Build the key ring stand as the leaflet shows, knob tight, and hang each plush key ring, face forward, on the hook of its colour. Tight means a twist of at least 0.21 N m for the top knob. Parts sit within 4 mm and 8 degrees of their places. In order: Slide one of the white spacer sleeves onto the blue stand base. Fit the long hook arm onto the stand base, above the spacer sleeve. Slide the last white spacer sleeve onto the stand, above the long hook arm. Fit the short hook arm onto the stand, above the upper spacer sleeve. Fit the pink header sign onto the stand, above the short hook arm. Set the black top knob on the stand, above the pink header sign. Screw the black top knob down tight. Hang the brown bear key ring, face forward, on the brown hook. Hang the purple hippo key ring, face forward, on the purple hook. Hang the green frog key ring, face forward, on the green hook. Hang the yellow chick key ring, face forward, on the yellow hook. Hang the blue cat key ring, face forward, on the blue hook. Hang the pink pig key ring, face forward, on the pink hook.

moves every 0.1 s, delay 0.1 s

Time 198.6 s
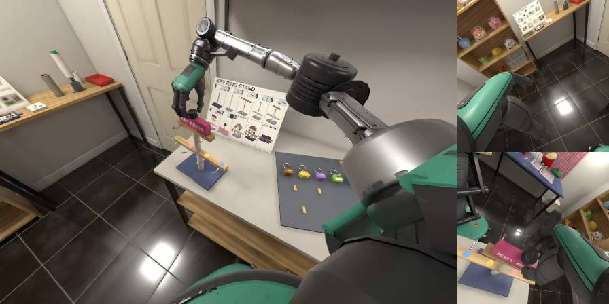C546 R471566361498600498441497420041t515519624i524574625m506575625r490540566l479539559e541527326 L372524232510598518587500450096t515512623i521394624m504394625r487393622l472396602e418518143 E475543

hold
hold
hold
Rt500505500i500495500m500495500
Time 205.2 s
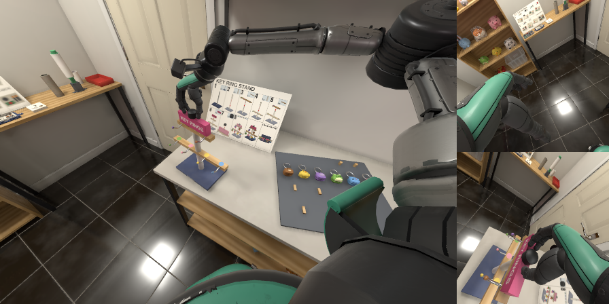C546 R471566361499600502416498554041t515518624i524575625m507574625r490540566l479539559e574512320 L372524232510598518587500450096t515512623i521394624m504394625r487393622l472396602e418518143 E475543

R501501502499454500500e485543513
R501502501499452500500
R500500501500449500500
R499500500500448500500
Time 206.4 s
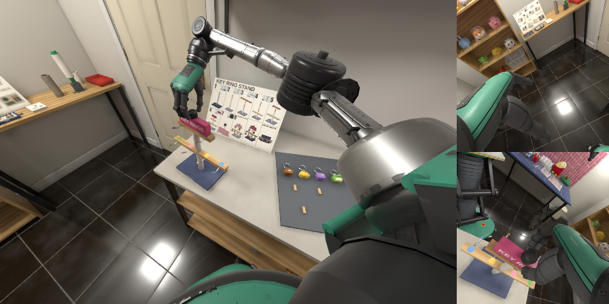C546 R472566361499600498444497417042t515518624i524575625m507574625r490540566l479539560e540528326 L372524232510598518587500450096t515512623i521394624m504394625r487393622l472396602e418518143 E475543

Rt500505500i500495500m500495500
hold
Rt499505500i500495500m500495500
Rt499504500i500495500m500495500
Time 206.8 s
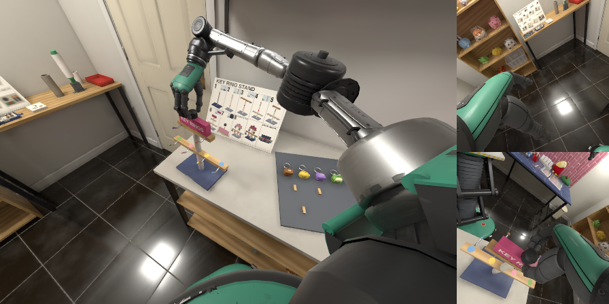C546 R472566361499600498443498418032t515523624i524570625m507569625r490540566l479539560e540528326 L372524232510598518587500450096t515512623i521394624m504394625r487393622l472396602e418518143 E475543

Rt500504500i500495500m500495500
Rt500504500i500495500m500498500
Rt500501500i499499500
Rt500506498i499498499m500497498r500500499l500500499
Rt501511497i499496499m499494498r500500497l501500497
R500500500500501500500t501509498m499495498
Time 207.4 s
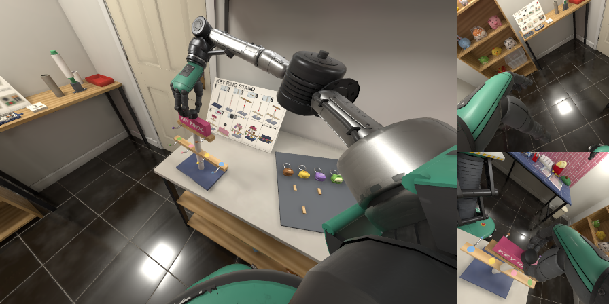C546 R472566361499600498443498418026t515526624i524567625m507567625r490540565l479539559e540528326 L372524232510598518587500450096t515512623i521394624m504394625r487393622l472396602e418518143 E475543

R500499500500513500500r500500497e520498502
R500500500500529500500r500500497l501500497
R501500500500544500500t500510498i499495499m500495499
R501500500500553501500t500508498i499496499r500500497e562495495
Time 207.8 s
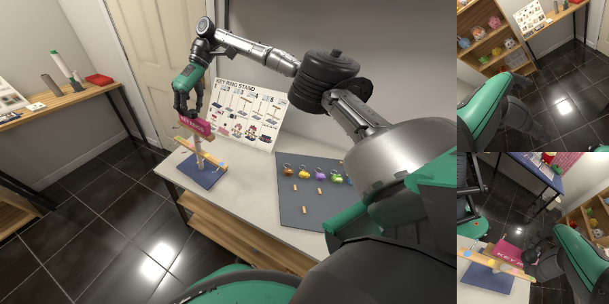C546 R472566361499600498428498431025t515526624i524567625m506566625r490540562l479539556e548528327 L372524232510598518587500450096t515512623i521394624m504394625r487393622l472396602e418518143 E475543

R500500500500554501500t500509498i499495499r500500497l500500498
R500500499500552501500t501510498m500494498l500500498
R499500499500549501500t501512497i499494498r499501498l500501498
R499500500500546501500e517479491
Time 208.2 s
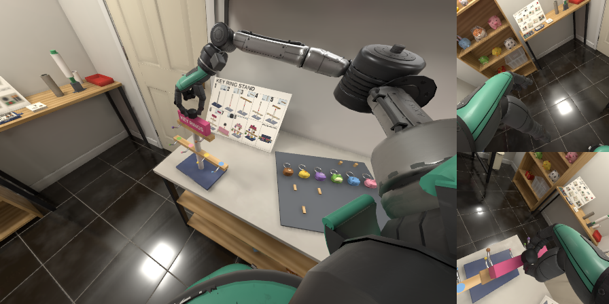C546 R472566361498600500401498511025t514527624i524566625m506566625r491539558l479539553e573522323 L372524232510598518587500450096t515512623i521394624m504394625r487393622l472396602e417518143 E475543

R500500500500545501500m500494498r499501499l500501499
R500500500500546500500r500501499l500501499
R499500500500546500500e487490502
R499500500500548500500
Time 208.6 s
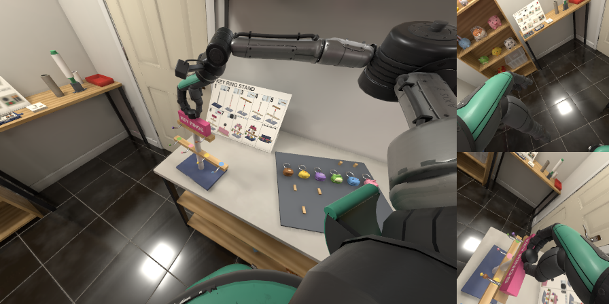C546 R472566361498600501429498571024t514527624i524566625m506566625r490541557l479541552e572515322 L372524232510598518587500450096t515512623i521394624m504394625r487393622l472396602e418518143 E475543

R499500500499553500500r500501499l500501499
R499500501499557500500
R499500501500559499500e446489503
R500500501500559499500r499502499e441489499
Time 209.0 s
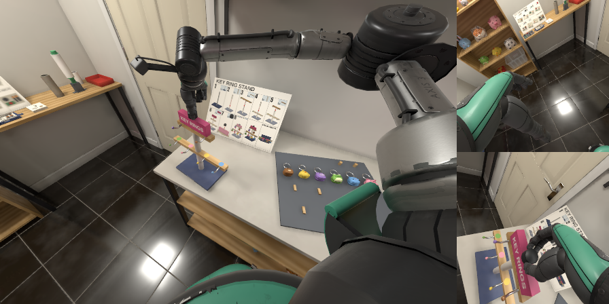C546 R471566361498600502500498600024t514527624i524566625m506566625r490542556l478542551e555511324 L372524232510598518587500450096t515512623i521394624m504394625r487393622l472396602e418519143 E475543

R500500501500559499500
R500500500499558499500e441498492
R500500500499557499500e443498487
R500499500499551499500
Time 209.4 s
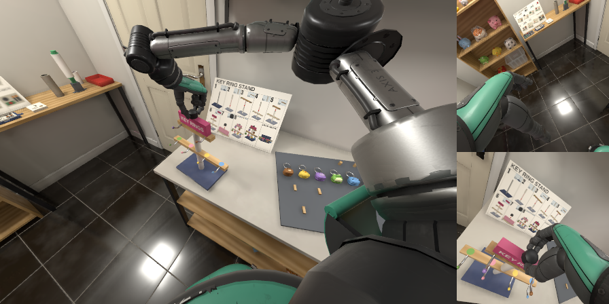C546 R471566361500600502569498573024t513526624i524565625m506566625r490543556l478542551e537510322 L372524232510598518587500450096t515512623i521394624m504394625r487393622l472396602e418518143 E475543

R500500499499539499500e464512491
R500500499499525500500t504512497e477505492
R500499500500512500500t504510498i499497499m500495498
R501499499500503500500t504508498
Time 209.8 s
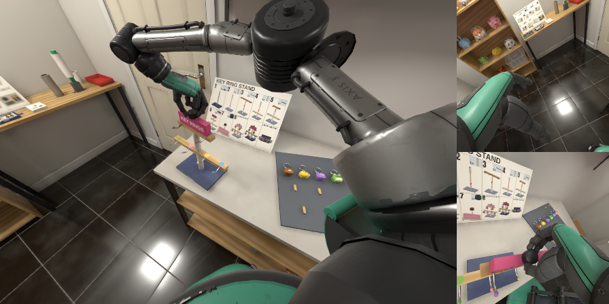C546 R471567361502600501598498520024t513527624i524565625m506566625r489543556l478542551e521512317 L372524232510598518587500450096t515512623i521394624m504394625r487393622l472396602e418518143 E475543

Rt503510498
Rt502508498m500496498
Rt500505499i500498499m500498499
R500499500t500501500i500499500m500499500
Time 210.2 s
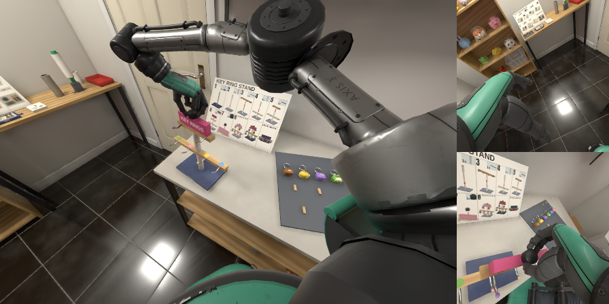C546 R471566361502600501598498520026t515525624i524567625m506566625r489543556l478542551e521512317 L372524232510598518587500450096t515512623i521394624m504394625r487393622l472396602e418518143 E475543

Rt500499500i500501500m500501500
Rt500498500i500502500m500502500
R500500500t500498500i500502500m500502500
Rt500498500i500503500m500503500
Rt500495500i500505500m500507500r500499502l500499501
Ri500505500r500498506l501498505
Ri500504500r500499504l500498504
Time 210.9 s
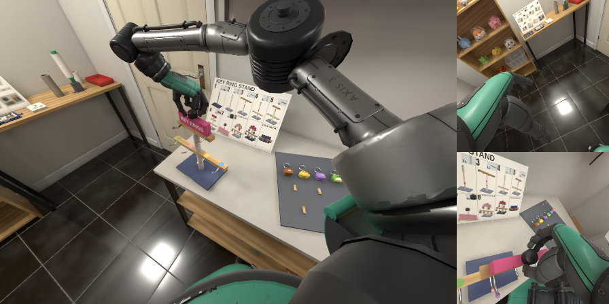C546 R471566361502600501598498520038t515520624i524572625m506573625r490542558l478541552e521512317 L372524232510598518587500450096t515512623i521394624m504394625r487393622l472396602e418518143 E475543

Rr501498504l501498504
R500500500500493500500r501498504l501499504
R500500500500477500500
R501499500500462500500r500500502l500501503e531481505
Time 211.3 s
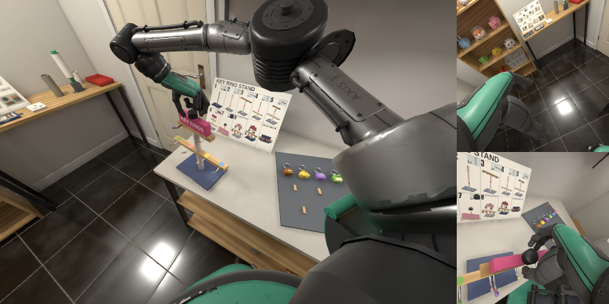C546 R471567361502600501596498528041t515519624i524574625m506575625r491540563l479539557e522512317 L372524232510598518587500450096t515512623i521394624m504394625r487393622l472396602e418518143 E475543

R502499500500451500500r500500502l500500502
R502499499500445500500
R501499499500443500500e553488504
R500500499500443500500r499501501
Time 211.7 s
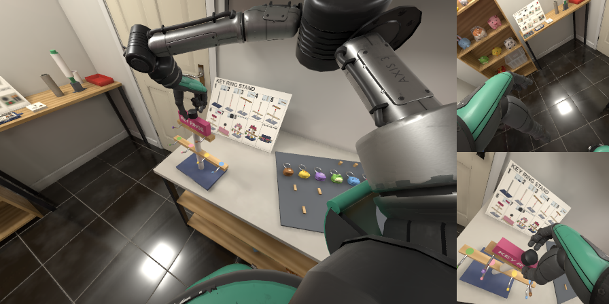C546 R471566361501600503542497591041t515519624i524574625m506575625r491539565l479539559e544503320 L372524232510598518586500450096t515512623i521394624m504394625r487393622l472396602e418518143 E475543

R500500499499443500500e556503501
R500500499499443501500
R501500500500444501500e548515498
R501500500500447501500
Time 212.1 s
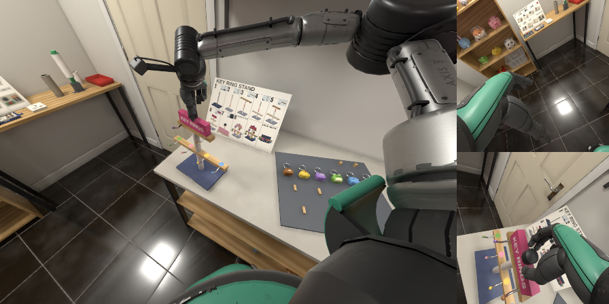C546 R471566361499600502469498595041t515519624i524574625m506575625r490540566l479539560e561505321 L372524232510598518587500450096t515512623i521394624m504394625r487393622l472396602e418518143 E475543

R500499501500451501500
R500500502500455501500
R500500502500457501500
R500500502499458500500e498530508
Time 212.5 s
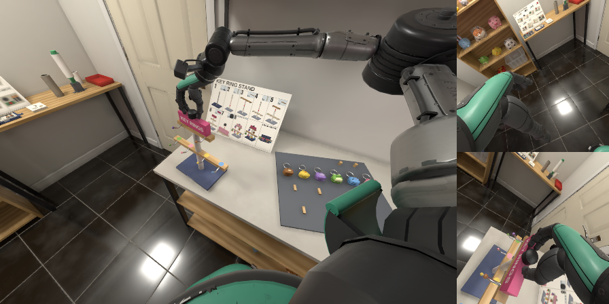C546 R471566361498600501414498550041t515519624i524574625m506575625r490540566l479539560e574513321 L372524232510598518587500450096t515512623i521394624m504394625r487393622l472396602e418518143 E475543

R500500501499457500500e489538510
R501502501499452500500
R501501502500447500500
R499500501500445500500
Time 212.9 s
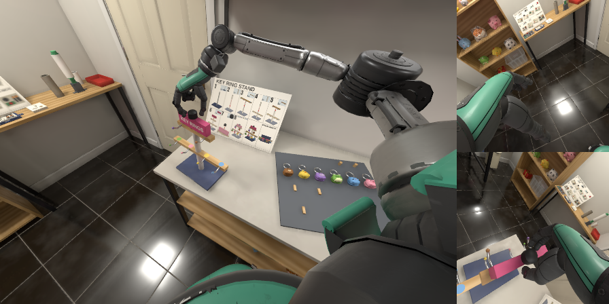C546 R472566361498600499401498484041t515519624i524574625m506575625r490540566l479539560e569527324 L372524232510598518587500450096t515512623i521394624m504394625r487393622l472396602e417519143 E475543

R499500500500446500500
R499500499500455500500
R499500499500468499500e455493497
R500499499500483499500
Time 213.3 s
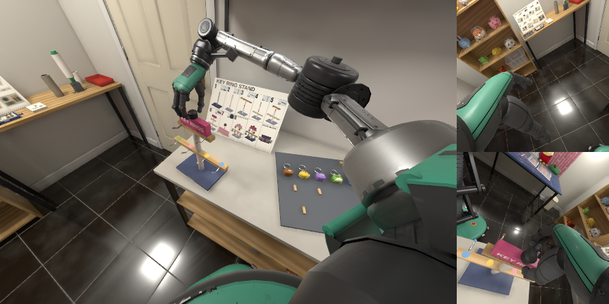C546 R472567361498600497439497421041t515519624i524574625m506575625r490540566l479539560e543529326 L372524232510598518587500450096t515512623i521394624m504394625r487393622l472396602e418518143 E475543

R501498500501494499500
hold
hold
Rt500502500i500499500m500498500
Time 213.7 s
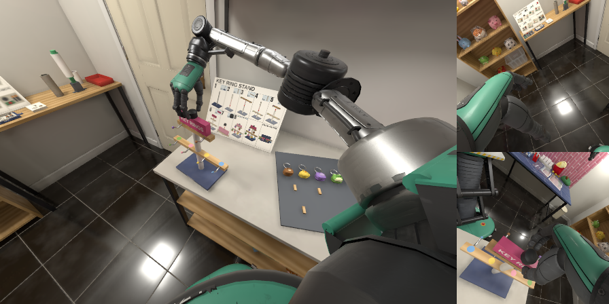C546 R472566361499600498444498417041t515519624i524574625m506575625r490540566l479539560e540528326 L372524232510598518587500450096t515512623i521394624m504394625r487393622l472396602e417518143 E475543

Rt500505500i500496500m500495500
hold
Rt500504500i500496500m500495500
Rt500504500i500496500m500495500
Rm500495500
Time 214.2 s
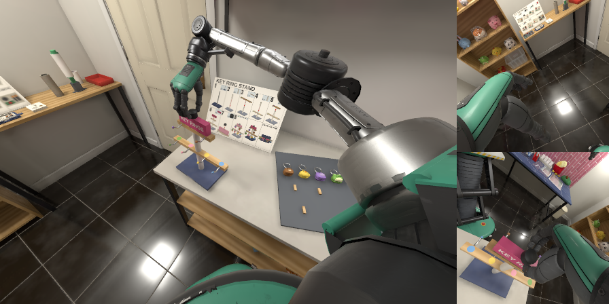C546 R472566361499600498443498418031t515524624i524570625m506569625r490540566l479539560e540528326 L372524232510598518587500450096t515512623i521394624m504394625r487393622l472396602e418518143 E475543

Rt500504500i500496500m500495500
Rt500499500i500496501m500500499
Ri500496500m500501499
Rt500507498i499499499m500496498
